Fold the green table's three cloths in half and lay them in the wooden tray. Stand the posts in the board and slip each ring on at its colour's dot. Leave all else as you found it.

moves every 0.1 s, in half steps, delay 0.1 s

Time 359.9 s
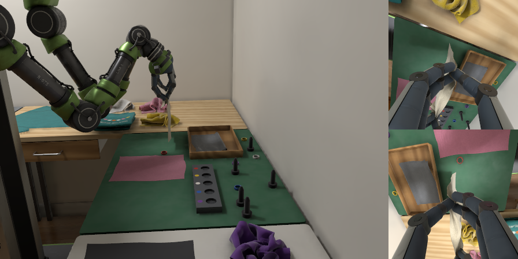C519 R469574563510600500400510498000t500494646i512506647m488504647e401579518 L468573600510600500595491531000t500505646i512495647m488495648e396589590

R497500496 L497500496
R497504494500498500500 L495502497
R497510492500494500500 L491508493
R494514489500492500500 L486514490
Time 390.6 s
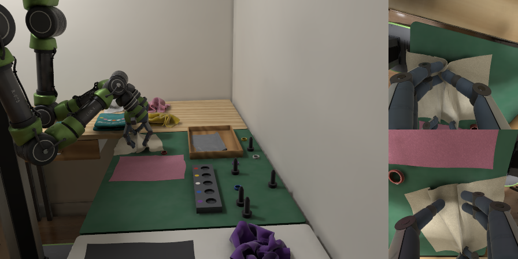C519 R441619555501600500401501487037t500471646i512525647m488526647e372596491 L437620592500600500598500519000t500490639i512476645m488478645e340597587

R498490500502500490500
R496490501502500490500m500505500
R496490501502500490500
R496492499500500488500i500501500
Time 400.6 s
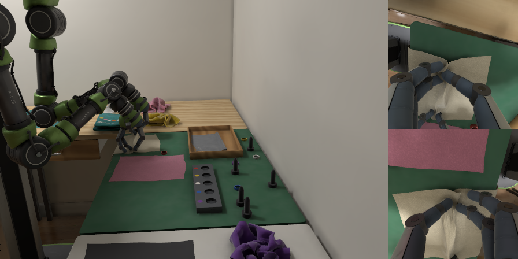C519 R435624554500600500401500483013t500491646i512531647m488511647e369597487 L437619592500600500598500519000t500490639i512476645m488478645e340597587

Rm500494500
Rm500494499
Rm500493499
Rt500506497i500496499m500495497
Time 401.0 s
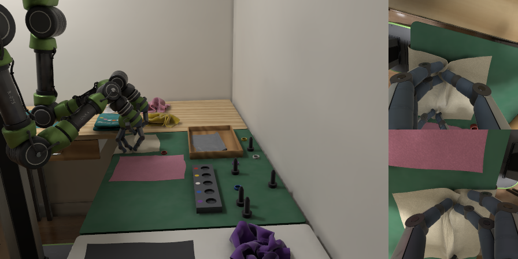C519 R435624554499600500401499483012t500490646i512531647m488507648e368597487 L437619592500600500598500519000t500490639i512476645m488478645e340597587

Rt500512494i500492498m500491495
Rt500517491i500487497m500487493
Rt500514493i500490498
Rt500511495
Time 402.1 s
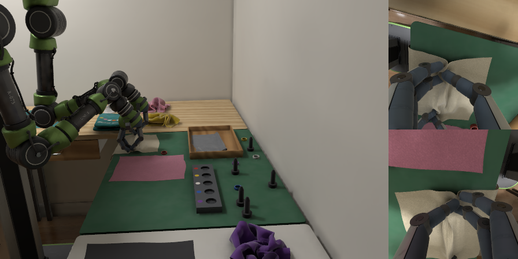C519 R435624554499600500401499483000t500502642i512518644m488505647e368597487 L437619592500600500598500519000t500490639i512476645m488478645e340597587

Rt500508496i500499500m500486494
Ri500499500
R500496500t500499500i500503501m500494497
R500490500t500479504i500514503m500516501
R500482500t500460504i500523503m500527501
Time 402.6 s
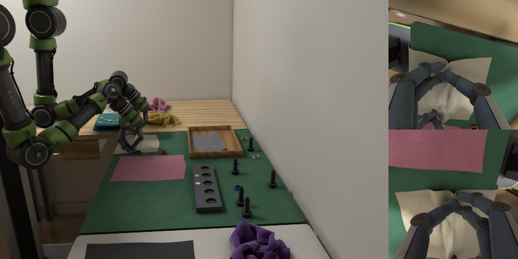C519 R435624554499600500401499483000t500501642i512518644m488504647e368597487 L437620592500600500598500519000t500490639i512476645m488478645e340597587

R498474498t500464503i500521501m500533500
R498472498t500473500i500513500m500526499
R498474500
R500482500
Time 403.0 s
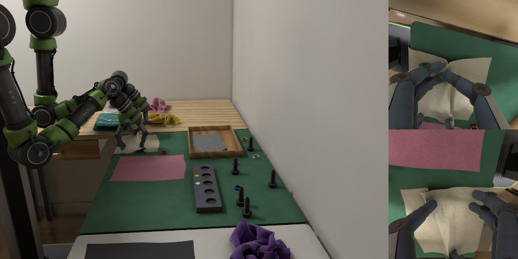C519 R435620554499600500401499483059t500462646i512539647m488536647e369597488 L437619592500600500598500519000t500490639i512476645m488478645e340597587

hold
R502494500
hold
R502498500
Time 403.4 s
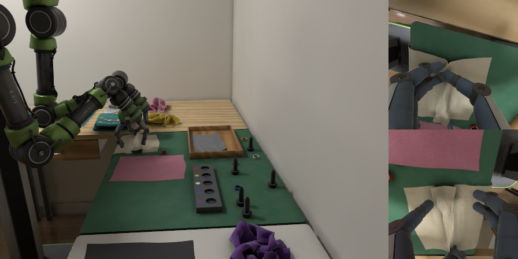C519 R436618554499600500401499483066t500458646i512540647m488541647e370597489 L437620592500600500598500519000t500490639i512476645m488478645e340597587

hold
R502498500
hold
hold
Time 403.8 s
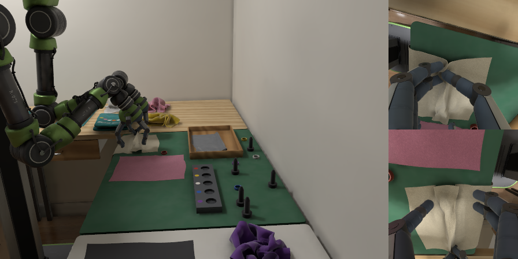C519 R436618554499600500401499483066t500458646i512540647m488541647e370597489 L437619592500600500598500519000t500490639i512476645m488478645e340597587

R500498500
R502498500
hold
R502498500
hold
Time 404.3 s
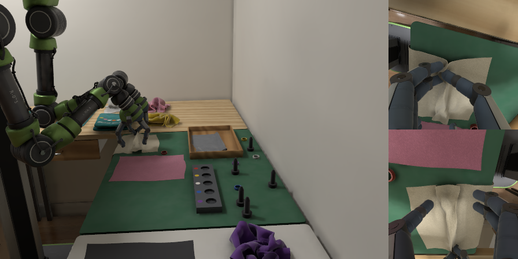C519 R437618555499600500401499483066t500458646i512540647m488541647e371597490 L437620592500600500598500519000t500490639i512476645m488478645e340597587

R500498500
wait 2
R500500500
R498504500
R498508500500502500500
R498514500
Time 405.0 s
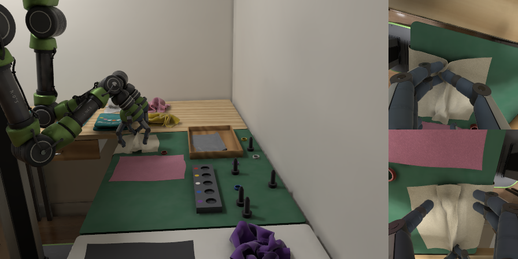C519 R437618555499600500401499483066t500458646i512540647m488541647e371597490 L437619592500600500598500519000t500490639i512476645m488478645e340597587

R498518502500502500500
R498520502500502500500
R496520503
R496518501500502500500
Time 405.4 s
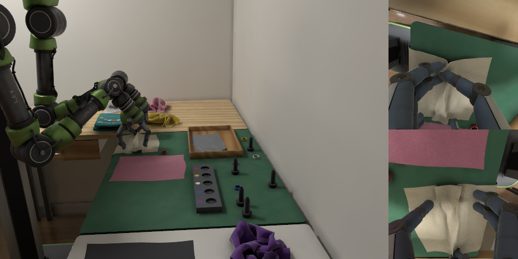C519 R437621555499600500401499485066t500458646i512540647m488541647e370597490 L437620592500600500598500519000t500490639i512476645m488478645e340597587

R498514500
R498512498
R498510498
R498508498
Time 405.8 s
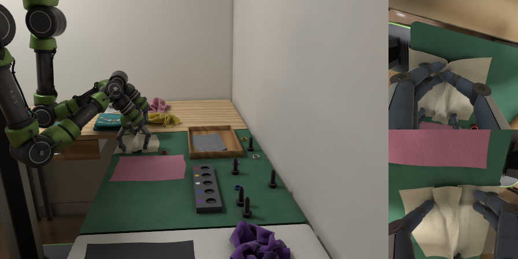C519 R437624556499600500401499485066t500458646i512540647m488541647e370597489 L437619592500600500598500519000t500490639i512476645m488478645e340597587

R498506498
R498508498i500501500
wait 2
Rt500510500
Rt500512500
R498508498
hold
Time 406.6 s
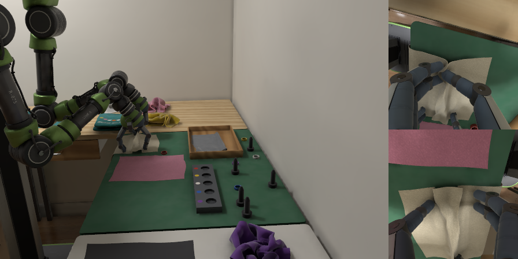C519 R437624556500600500401500485063t500462646i512542646m488542646e370597489 L437620592500600500598500519000t500490639i512476645m488478645e340597587

Rt500509499m500499500
hold
Rt500508499
Rt500507500
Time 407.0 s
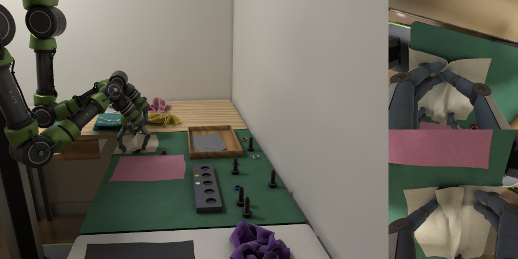C519 R437624556500600500401500485057t500468645i512542646m488542646e370597489 L437620592500600500598500519000t500490639i512476645m488478645e340597587

Rt500508500
Rt500508499
hold
Rt500507499
Rt500506500
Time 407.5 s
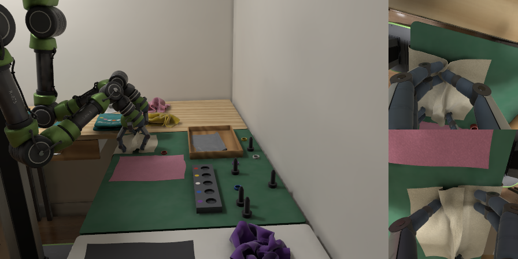C519 R437624556500600500401500485052t500473645i512542646m488542646e370597489 L437620592500600500598500519000t500490639i512476645m488478645e340597587

Rt500506500
Rt500505502
Rt500505502
Rt500505502
Rt500505502
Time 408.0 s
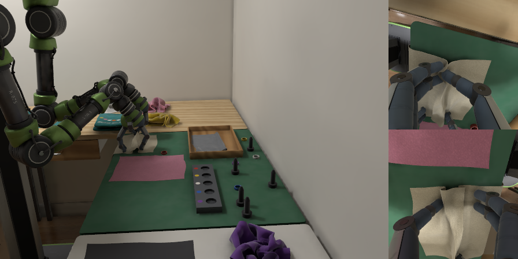C519 R437624556500600500401500485049t500476646i512542646m488542646e370597489 L437619592500600500598500519000t500490639i512476645m488478645e340597587

R493510497499500504500t500507501
hold
hold
hold
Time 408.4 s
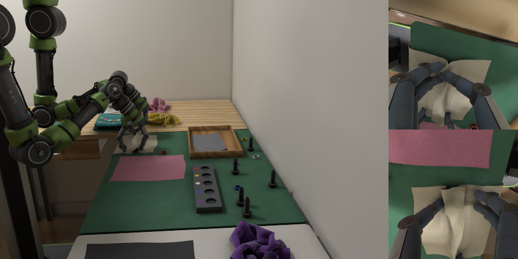C519 R438623556501600500401501486048t500477649i512542646m488541646e370597489 L437620592500600500598500519000t500490639i512476645m488478645e340597587

R491514497
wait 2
R493512497499500504500t500510497i500495500m500495500
R493510497498500502500
Ri500495500m500495500
Rt500507497i500495500m500495500
Rt500505498i500495500m500495500
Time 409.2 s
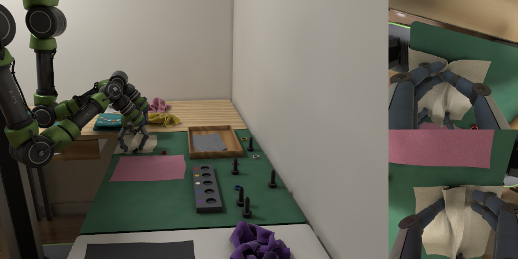C519 R438624556501600500401501486039t500481647i512537646m488537647e370597489 L437620592500600500598500519000t500490639i512476645m488478645e340597587

Ri500495500m500495500
Rt500501499i500495500m500495500
Rt500501500i500495500m500495500
R498506498500500500500
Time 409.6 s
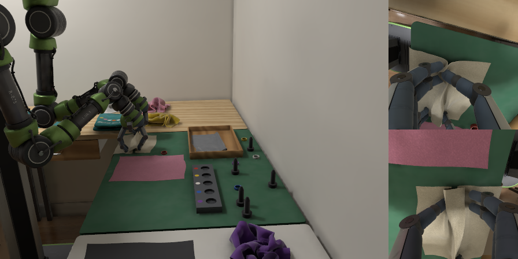C519 R437624556500600500401500486033t500484646i512534646m488533647e370597489 L437619592500600500598500519000t500490639i512476645m488478645e340597587

Ri500495500m500495500
Ri500495500m500495500
Rm500495500
Rm500495500
Ri500499500m500495500
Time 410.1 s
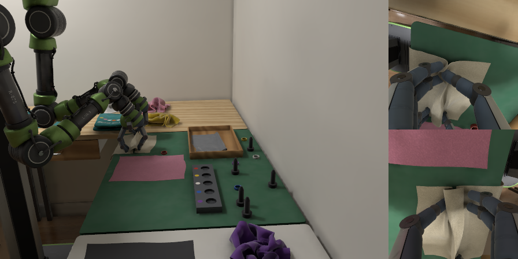C519 R437624556500600500401500486029t500484646i512532647m488529647e370597489 L437619592500600500598500519000t500490639i512476645m488478645e340597587

Rm500495500
Rm500495500
hold
Rt500501500m500499500
Rt500506498i500496500m500495499
Rt500511496i500492499m500491498
Rt500513494i500489498m500488497
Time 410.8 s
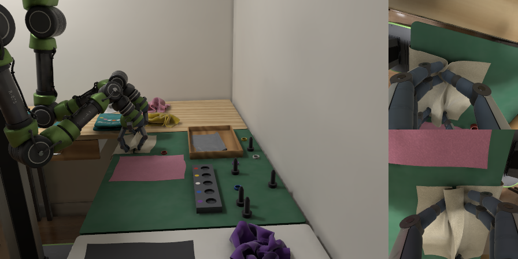C519 R437624555500600500401500486025t500487645i512532647m488526647e370597489 L437619592500600500598500519000t500490639i512476645m488478645e340597587

Rt500510496i500489498
Ri500488498m500494498
Rt500503499
Rt500503500i500491499m500497500
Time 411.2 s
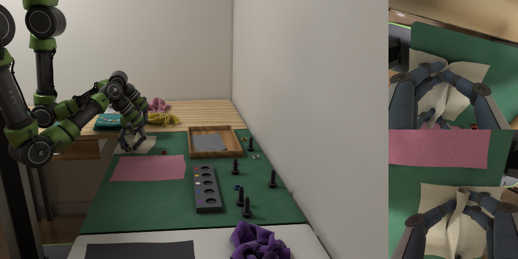C519 R437624555500600500401500486006t500498640i512527645m488515644e370597489 L437619592500600500598500519000t500490639i512476645m488478645e340597587

R500502500i500492499m500497500
Rt500502500
Rt500503499i500493499m500497499
Rm500496499
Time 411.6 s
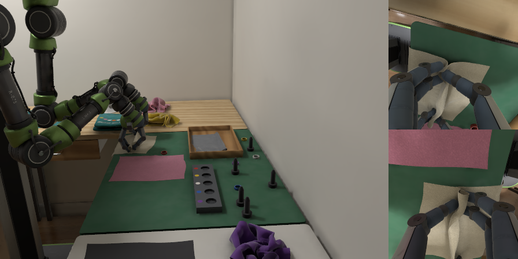C519 R437624555500600500401500486000t500500641i512522645m488513644e370597489 L437619592500600500598500519000t500490639i512476645m488478645e340597587

Rt500503499i500494499
hold
Rt500503499
Rm500495499
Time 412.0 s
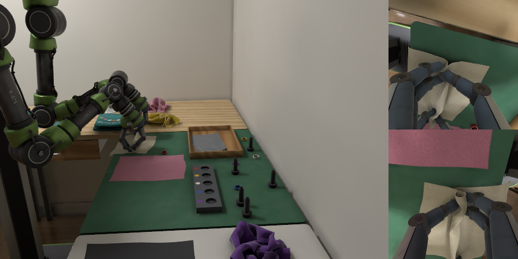C519 R437624555500600500401500486000t500501641i512517644m488513645e370597489 L437619592500600500598500519000t500490639i512476645m488478645e340597587

Rt500504499i500496499
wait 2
R498498498t500504498i500496499m500494498 L498496498
R498496498 L498494498
R498492498 L498492500
R498488500 L498490500
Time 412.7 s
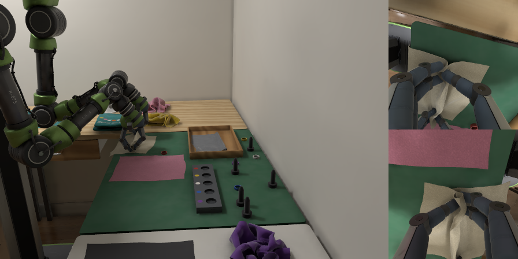C519 R437624555500600500401500486000t500502641i512516644m488513645e370597489 L437619592500600500598500519000t500490639i512476645m488478645e340597587

R498484500t500505498i500497500 L498488500
R498482500 L500484498
R498480498m500493498 L500482498
R500478498 L500480498
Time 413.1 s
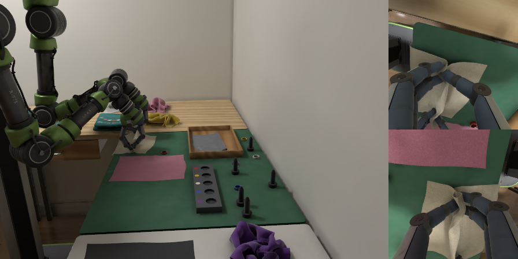C519 R437622556500600500401500486000t500502642i512515645m488514645e370597489 L437617592500600500598500519000t500490639i512476645m488478645e341597587

R500476498t500505498i500496499m500492498 L498478498
R500472498 L498474498
R498470498 L498472500500498500500
R500466500t500506497m500492497 L500468500
